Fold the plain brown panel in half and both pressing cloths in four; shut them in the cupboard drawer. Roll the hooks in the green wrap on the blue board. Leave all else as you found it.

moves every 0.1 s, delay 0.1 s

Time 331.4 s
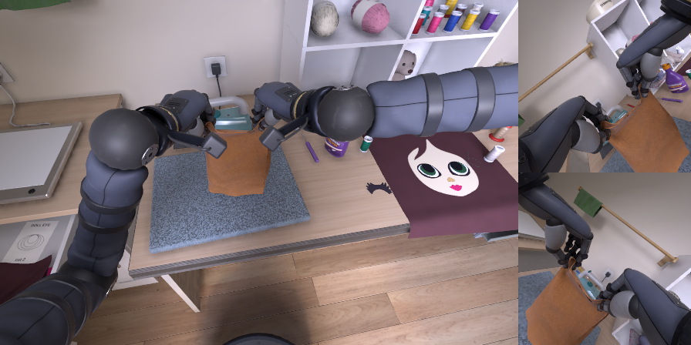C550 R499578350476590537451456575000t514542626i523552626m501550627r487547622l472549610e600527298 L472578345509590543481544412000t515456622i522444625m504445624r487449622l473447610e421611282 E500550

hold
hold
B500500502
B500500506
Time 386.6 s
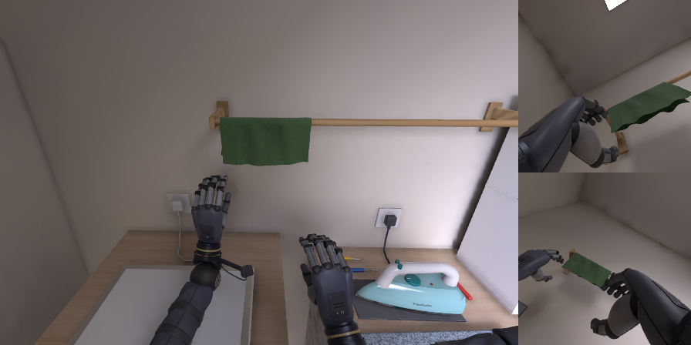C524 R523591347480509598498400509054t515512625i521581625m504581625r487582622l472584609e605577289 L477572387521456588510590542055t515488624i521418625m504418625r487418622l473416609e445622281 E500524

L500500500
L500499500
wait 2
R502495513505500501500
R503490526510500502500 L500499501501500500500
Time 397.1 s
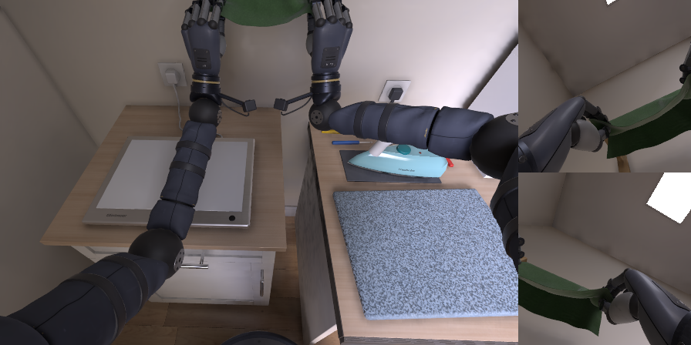C550 R526537392483460590507408461000t517548621i522559626m504554624r487551622l473553609e588555308 L479538393520460589509592539000t516452620i520442625m505445624r487448622l473446610e451607289 E500550

R500499478487499497500e526486487 L500498478488500503500m500505498
R499499478486499497500 L499498478487500503500
R500499479486500497500 L499499479486500503500l500501500
R500500480487500497500 L500500480486500503500
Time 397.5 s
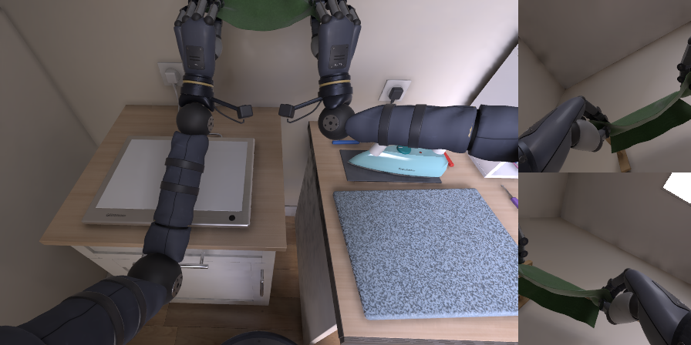C550 R526537384481478596504402479000t517548621i522559626m504554624r487551622l473553609e599549302 L478538385522477595505597522000t516452620i520442626m504446624r487448622l473446610e450614281 E500550

R500500480487500498500 L500499479487500503500
R500499479486500498500 L500499479487500503500
R500502481486500497500e514488488 L499502482486501503500e494504493
R500506486487500497500e511489490 L499507486486501503500e487502496
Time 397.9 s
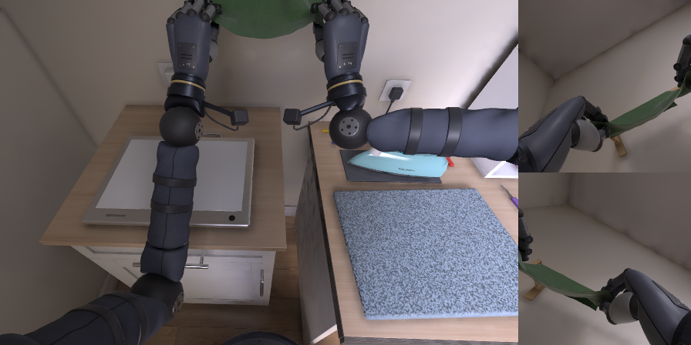C550 R526538375481499598501400499000t517548621i522559626m504554624r487551622l473553609e607546296 L478538376522498597500600502000t516451620i520442626m504446624r487448622l473447610e452618274 E500550

R499511490486499497500e509491491 L498509489486500503500e484501499
R500512491486499497500 L499511491486500504500e483500502
R500511490486500497500 L500510491486501504500e480498505
R500510490486500497500i498482493 L500510490487501503500e477496507
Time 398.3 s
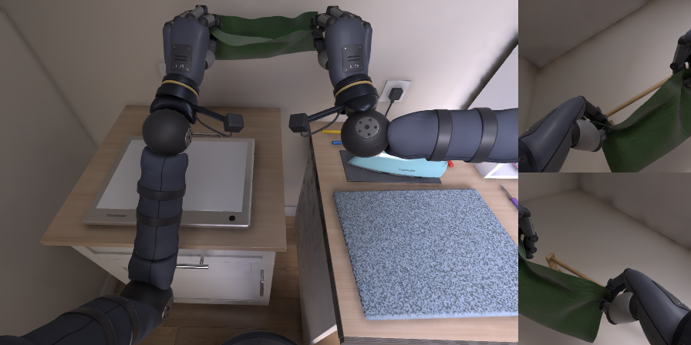C550 R526543369481522596496402522000t517548621i522559626m504554624r487551622l473553609e612541292 L478544370522522595495598479000t516451620i520442626m504445624r487448622l473447610e443619274 E500550

R500511490486499497500 L499510490487500503500e476495509
R500511490487499497500 L499511490486500503500e476492511
R500511490486500497500 L500510490486501504500e476489513
R500511490486500497500 L500511490486501504500e476488513
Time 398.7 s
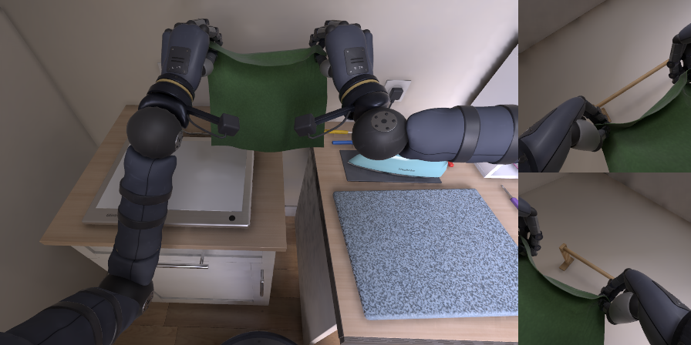C550 R526548365481539590492408539000t516548621i521559626m504553624r487551622l473553609e613538289 L478548366522539590491592462000t516451620i520442626m504445624r487448622l473447610e436617277 E500550

R500508492489499498500 L500509493489500503500e482489511
R500504496
L500501499
L500500500
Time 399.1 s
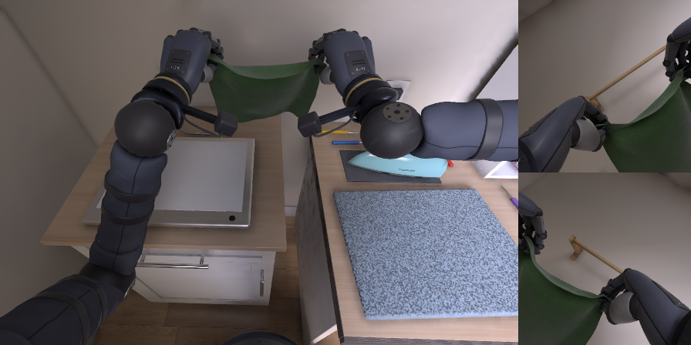C550 R526552362482553583489415552000t516548621i521559626m504553624r487551622l473553609e615535288 L478552363520552583487585449000t516451620i520442626m504445624r487448622l473447610e429613281 E500550

hold
hold
hold
B496500500
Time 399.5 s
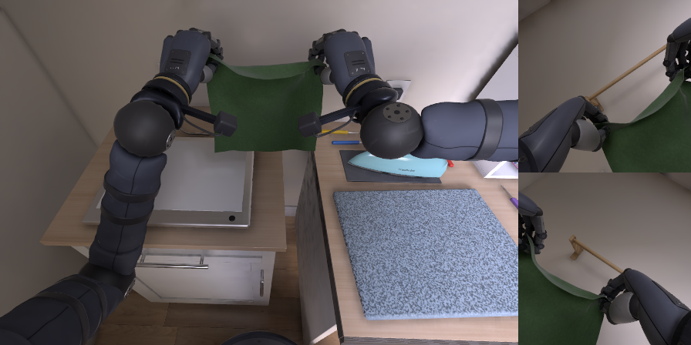C550 R526552362482553583489415552000t516548621i521559626m504553624r487551622l473553609e615535288 L478552363520552583487585449000t516451620i520442626m504445624r487448622l473447610e429613281 E500550

B484500500
B468500500
L500497494500500500500 B455500500
B449500499
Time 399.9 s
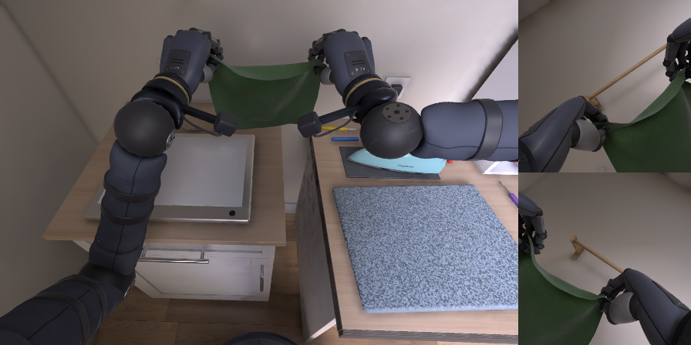C550 R526553361482554583489416552000t516548621i521559626m504553624r487551622l473553609e614535285 L478553363520553582487585449000t516451620i520442626m504445624r487448622l473447610e429613279 E500550

B449500499
B456500500
B469500500
B486500500
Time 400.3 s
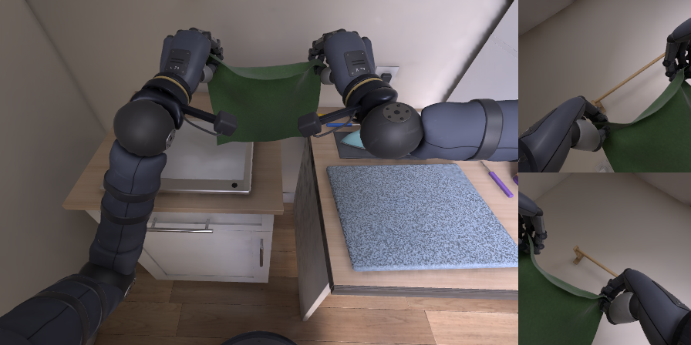C550 R526552362482553583489415551000t516548621i521559626m504553624r487551622l473553609e614535289 L478552363520552583487585449000t516451620i520442626m504445624r487448622l473447610e429613282 E500550

hold
hold
hold
hold
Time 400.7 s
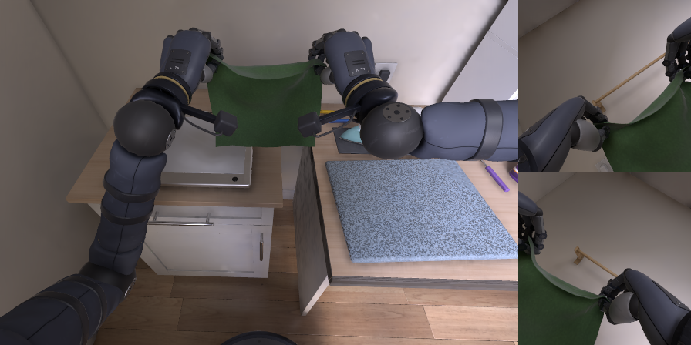C550 R526552362482553583489415552000t516548621i521559626m504553624r487551622l473553609e614535287 L478552363520553582487585449000t516451620i520442626m504445624r487448622l473447610e429613281 E500550

hold
hold
hold
hold
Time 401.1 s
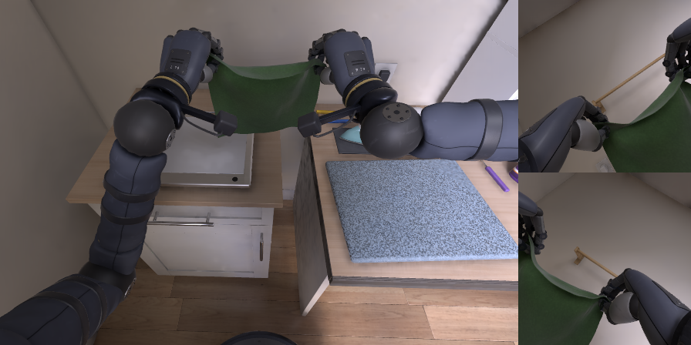C550 R526552362482553583489415552000t516548621i521559626m504553624r487551622l473553609e615535288 L478552363520553583487585449000t516451620i520442626m504445624r487448622l473447610e429613281 E500550

hold
hold
hold
hold
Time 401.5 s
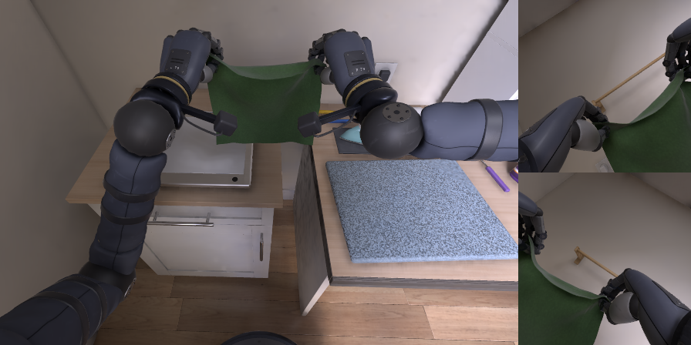C550 R526552362482553583489415552000t516548621i521559626m504553624r487551622l473553609e615535288 L478552363520553583487585449000t516451620i520442626m504445624r487448622l473447610e429613281 E500550

hold
hold
hold
hold
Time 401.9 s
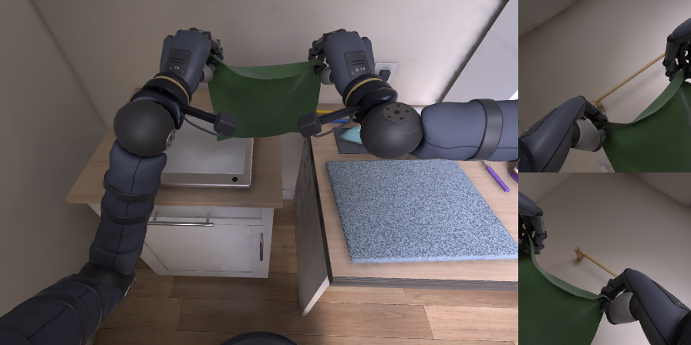C550 R526552362482553583489415552000t516548621i521559626m504553624r487551622l473553609e614535288 L478552363520553582487585449000t516451620i520442626m504445624r487448622l473447610e429613281 E500550

hold
hold
hold
hold
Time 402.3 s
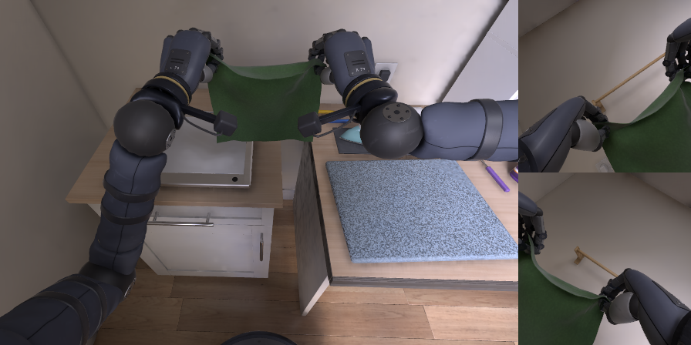C550 R526552362482553583489415552000t516548621i521559626m504553624r487551622l473553609e614535288 L478552363520553582487585449000t516451620i520442626m504445624r487448622l473447610e429613281 E500550

hold
hold
hold
hold
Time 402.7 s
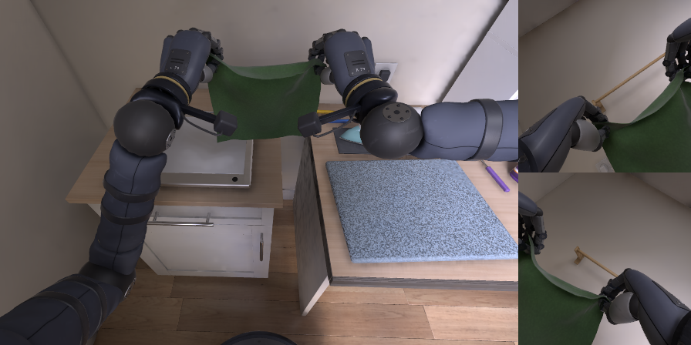C550 R526552362482553583489415552000t516548621i521559626m504553624r487551622l473553609e614535288 L478552363520553582487585449000t516451620i520442626m504445624r487448622l473447610e429613281 E500550

hold
hold
hold
hold
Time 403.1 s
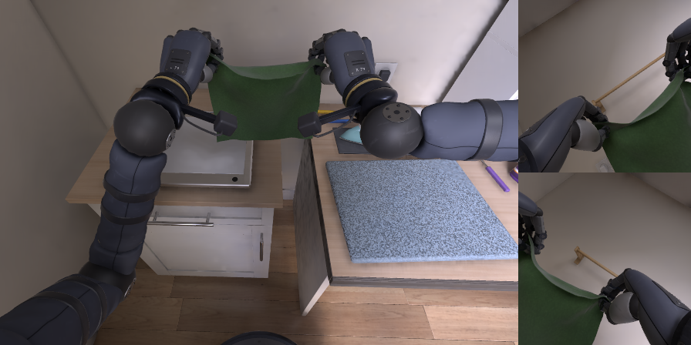C550 R526552362482553583489415552000t516548621i521559626m504553624r487551622l473553609e614535288 L478552363520553582487585449000t516451620i520442626m504445624r487448622l473447610e429613281 E500550

hold
hold
hold
hold
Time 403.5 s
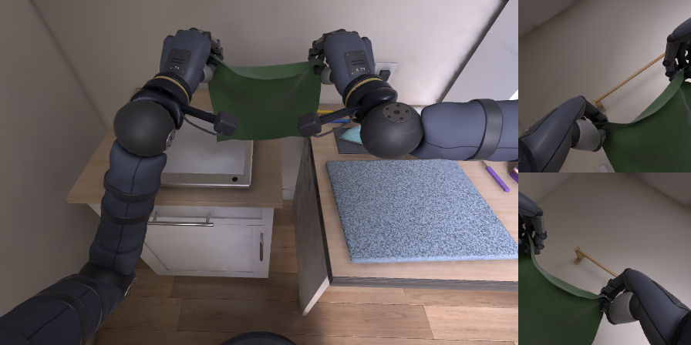C550 R526552362482553583489415552000t516548621i521559626m504553624r487551622l473553609e614535288 L478552363520553582487585449000t516451620i520442626m504445624r487448622l473447610e429613281 E500550

hold
hold
hold
B500500497
B500500491
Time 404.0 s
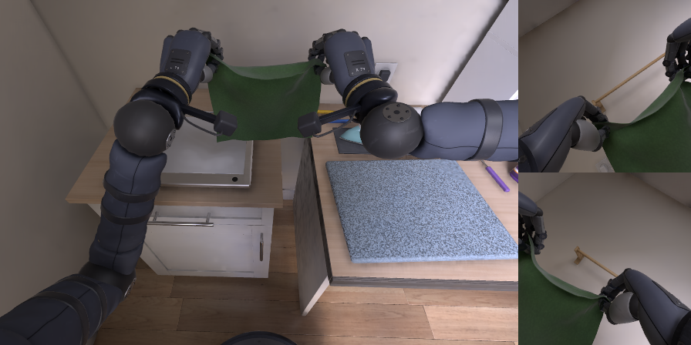C550 R526552362482553583489415552000t516548621i521559626m504553624r487551622l473553609e614535288 L478552363520553582487585449000t516451620i520442626m504445624r487448622l473447610e429613281 E500550

B500500483
B500500475
B500500469
R501500499 L502500500 B500500463
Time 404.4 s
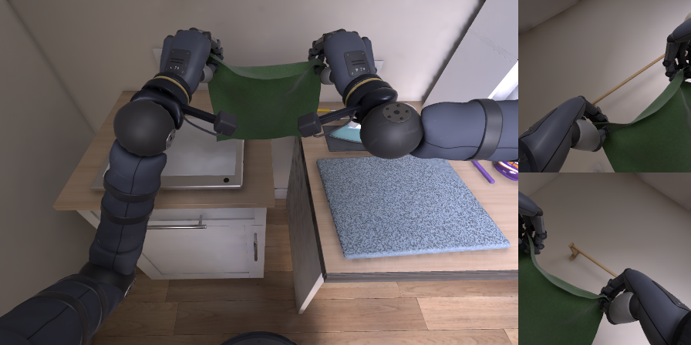C550 R526552362482553583489415552000t516548621i521559626m504553624r487551622l473553609e614535289 L478552363520553582487585449000t516451620i520442626m504445624r487448622l473447610e428613280 E500550

B500500457
R501500500 B500500451
B500500446
B500500440
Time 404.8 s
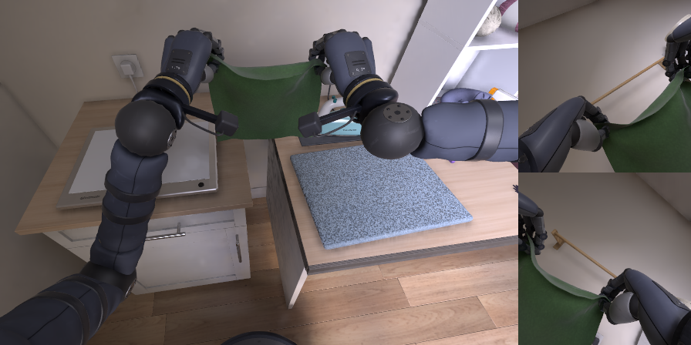C550 R526552362482553583489415552000t516548621i521559626m504553624r487551622l473553609e613535290 L478552363520553582487585449000t516451620i520442626m504445624r487448622l473447610e428613280 E500550

R501499499 B500500435
B500500431
L501499499 B500500428
B500500424
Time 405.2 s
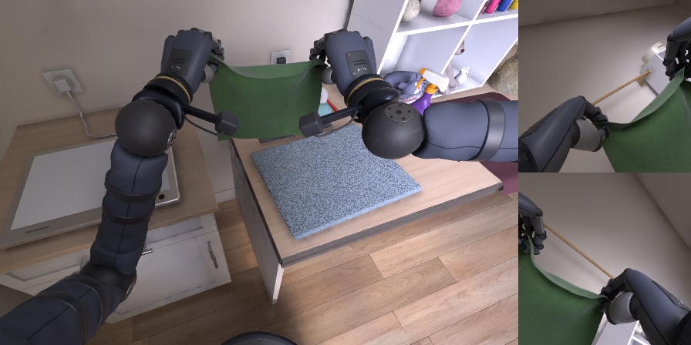C550 R526552362482553583489415552000t517548621i521559626m504553624r487551622l473553609e613535290 L478552363520553582487585449000t515451620i520442626m504445624r487448622l473447610e427613279 E500550

B500500421
B500500418
B500500416
B500500414
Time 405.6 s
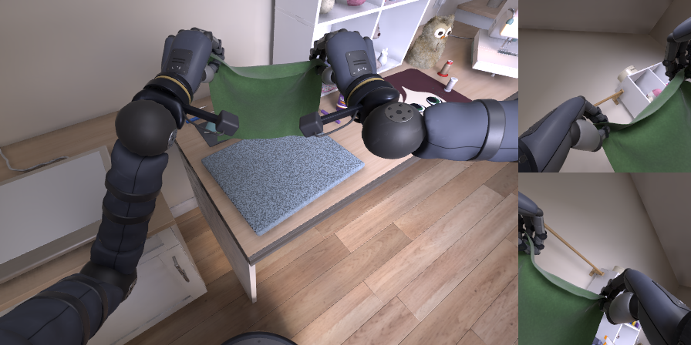C550 R526552362482553583489415552000t517548621i521559626m504553624r487551622l473553609e613535291 L478552363520553582487585449000t515451620i520442626m504445624r487448622l473447610e427613279 E500550

B500500414
B500500414
R500500499 L500500500 B500500414
B500500414
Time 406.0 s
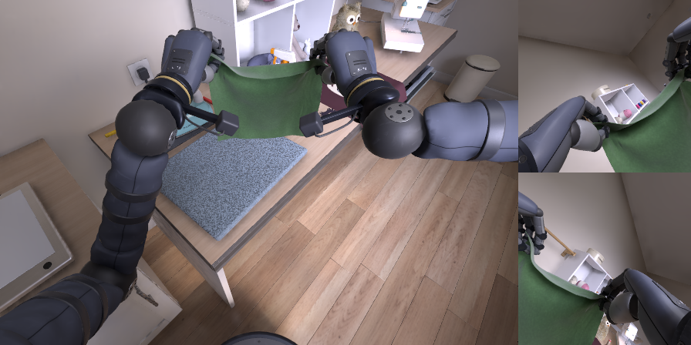C550 R526552362482553583489415552000t517547621i521559626m504553624r487551622l473553609e613535291 L478552363520553582487585449000t515451620i520442626m504445624r487448622l473447610e427613279 E500550

B500500416
R500500500 B500500418
B500500421
Lm500506497 B500500424
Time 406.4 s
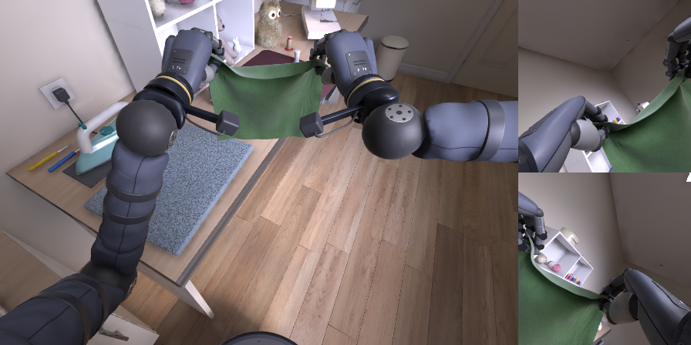C550 R526552362482553583489415552000t517547621i521559626m504552624r487551622l473553609e613535291 L478552363520553582487585449000t515451620i520443625m504445624r487448622l473447610e427613279 E500550

B500500428
B500500432
B500500436
B500500441
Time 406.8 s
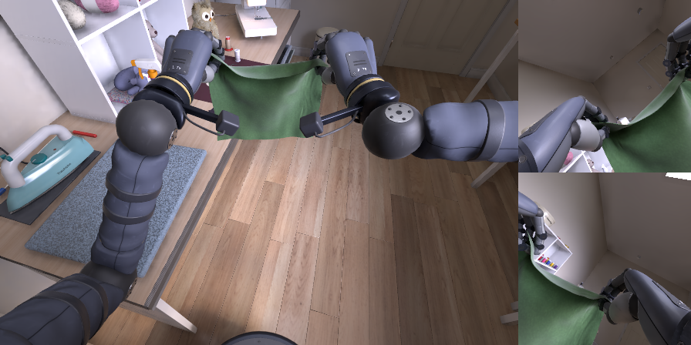C550 R526552362482553583489415552000t517547621i521559626m504552623r487551622l473553609e613535290 L478552363520553582487585449000t515451620i520443625m504445624r487448622l473447610e428613280 E500550

L499500499 B500500447
B500500453
R498500500 B500500459
B500500464
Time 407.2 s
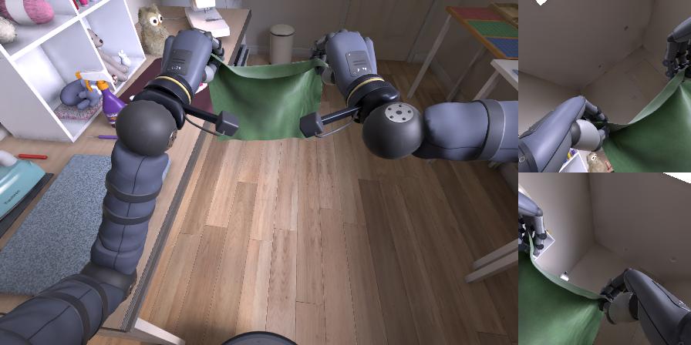C550 R526552362482553583489415552000t517547621i521559626m504552623r487551622l473553609e614535289 L478552363520553583487585449000t515451620i520443625m504445624r487448622l473447610e428613280 E500550

L499500500 B500500471
B500500478
L498499500 B500500485
R498499500 B500500491
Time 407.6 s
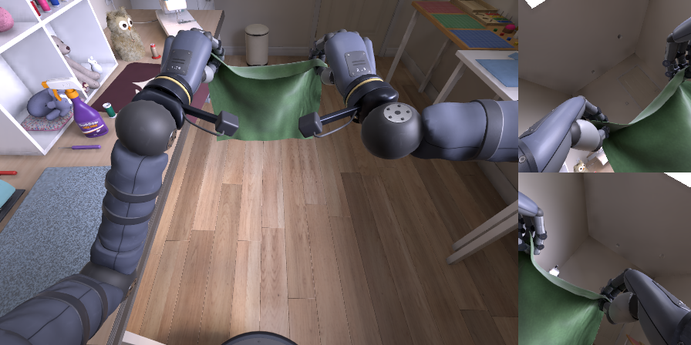C550 R526552362482553583489415552000t517547621i521559626m504552623r487551622l473553609e614535288 L478552363520553582487585449000t515451620i520443625m504445624r487448622l473447610e429613281 E500550

B502500497
B508500500
B516500501
B526500501
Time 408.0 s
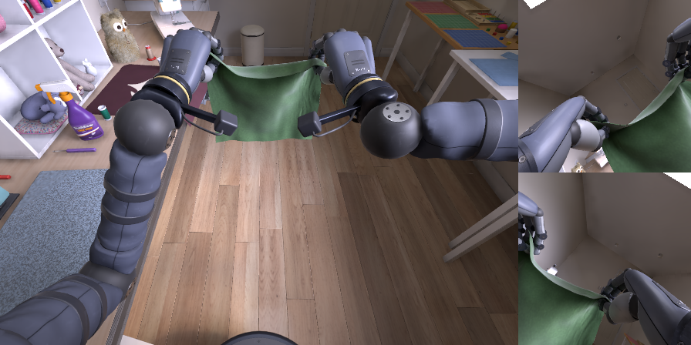C550 R526552362482553583489415551000t517547621i521559626m504552623r487551622l473553609e615535288 L478552363520553583487585449000t515451620i520443625m504445624r487448622l473447610e429613281 E500550

L500502503 B536500500
B544500500
B551500500
R500501501 B557500500
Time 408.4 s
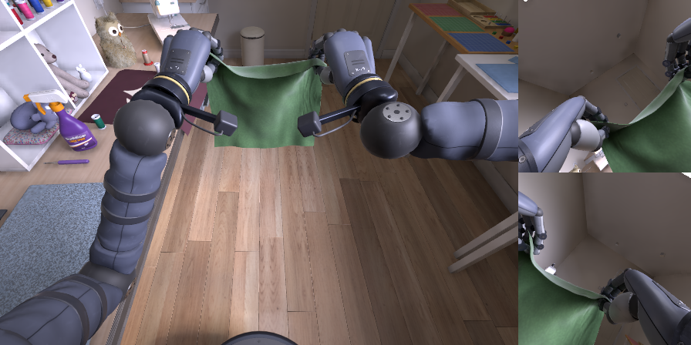C550 R526552362482553583489415552000t517547621i521559626m504552623r487551622l473553609e614535285 L478552363520553583487585449000t515451620i520443625m504445624r487448622l473447610e429613279 E500550

B562500500
B566500500
B569500500
B570500500
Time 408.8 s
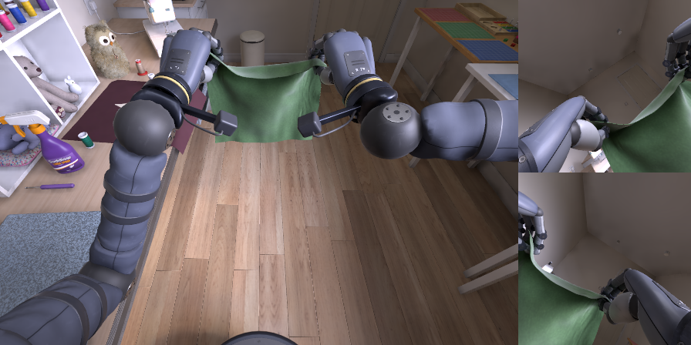C550 R526552362482553583489415552000t517547621i521559626m504552623r487551622l473553609e614535284 L478552363520553583487585449000t515451620i520443625m504445624r487448622l473447610e429613278 E500550

B570500500
B569500500
B566500500
B562500500
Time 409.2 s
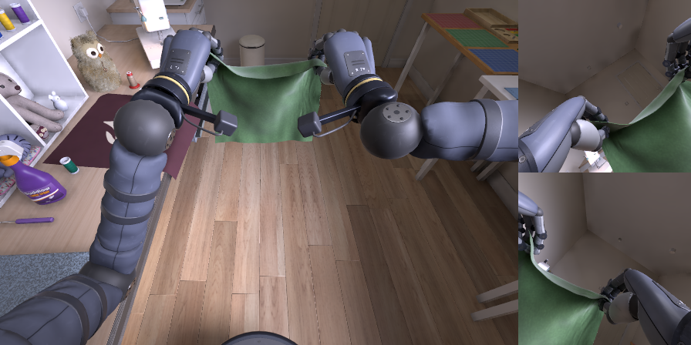C550 R526552362482553583489415552000t517547621i521559626m504552623r487551622l473553609e614535284 L478552363520553582487585449000t515451620i520443625m504445624r487448622l473447610e429613277 E500550

B557500500
B551500500
B544500500
B536500500
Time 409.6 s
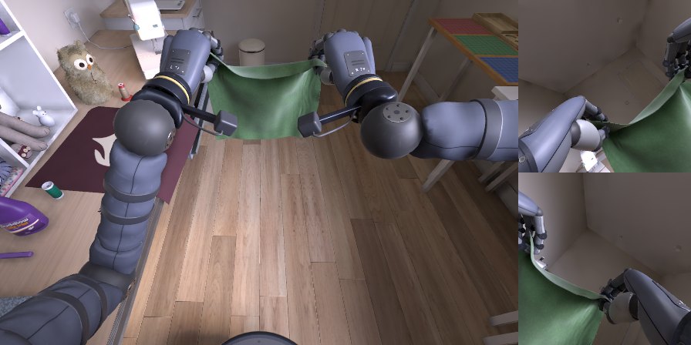C550 R526552362482553583489415552000t517547621i521559626m504552623r487551622l473553609e614535285 L478552363520553582487585449000t515451620i520443625m504445624r487448622l473447610e429613278 E500550

B527500500
B517500500
B508500500
B502500502
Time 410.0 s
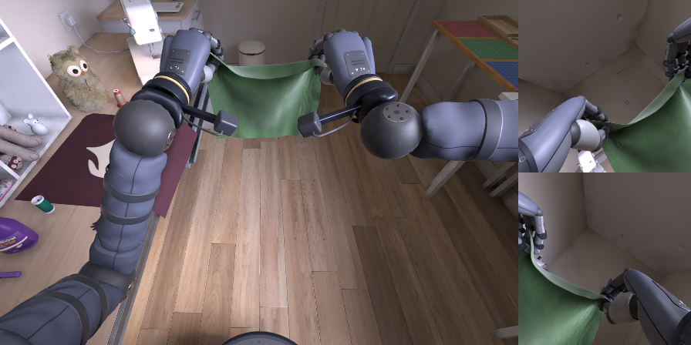C550 R526553362482553583489415552000t517547621i521559626m504552623r487551622l473553609e615535287 L478552363520553582487585449000t515451620i520443625m504445624r487448622l473447610e429613280 E500550

B500500507
B499500515
B500500523
B500500530
